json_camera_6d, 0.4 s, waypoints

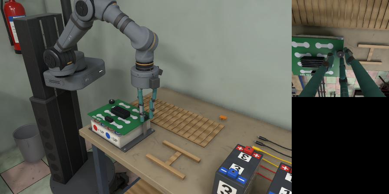R -4 73 876, 0 89 46, 100 -4 7, 33. Base. Camera 563, 0 -89 -46
{"arm": {"position": [-0.004, 0.073, 0.876], "rotation": [-0.077, -0.457, 0.886, 0.997, -0.038, 0.067], "gripper": 0.033}, "base": [0.000, 0.000, 0.000]}

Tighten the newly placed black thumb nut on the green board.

{"arm": {"position": [-0.004, 0.073, 0.875], "rotation": [-0.848, -0.242, 0.472, 0.530, -0.399, 0.748], "gripper": 0.033}, "base": [0.000, 0.000, 0.000]}
